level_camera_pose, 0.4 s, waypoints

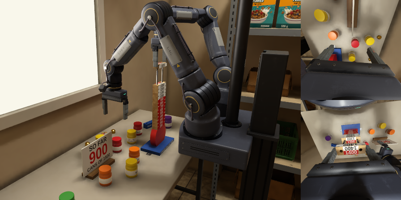R 50 181 1178, 0 100 0, -46 0 -89, 89. L -158 404 1062, 0 100 0, -85 0 52, 107. Base. Camera 626, 0 30 95, 100 -1 0
R512545545500600500454500411089 L460601515500600500415500552107 B500500500

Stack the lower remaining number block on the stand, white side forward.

R512550545500600500454500411084
